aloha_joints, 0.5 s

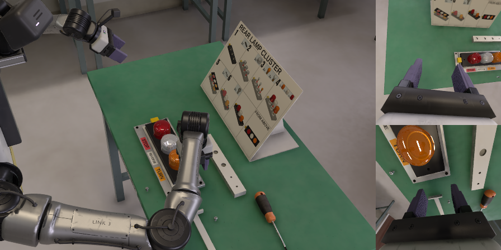R joints 75 29 -73 92 -103 100 -26, 564 -133 929, 0 0 -100, 100 -9 0, 53. L joints 56 72 -42 129 -117 71 39, 499 329 1062, 70 -17 -69, -23 -97 0, 66. Torso joints 278. Base. Camera 169 -932 1979, 30 65 -70, 91 -41 1
[0.973, 1.257, -0.728, 2.244, -2.041, 1.247, 0.685, 0.70, 1.302, 0.514, -1.269, 1.598, -1.806, 1.740, -0.452, 0.56, 0.278, 0.000, 0.000, 0.000]

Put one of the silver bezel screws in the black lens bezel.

[0.973, 1.258, -0.728, 2.244, -2.041, 1.248, 0.686, 0.70, 1.274, 0.733, -1.245, 1.591, -1.792, 1.700, -0.627, 0.37, 0.278, 0.000, 0.000, 0.000]
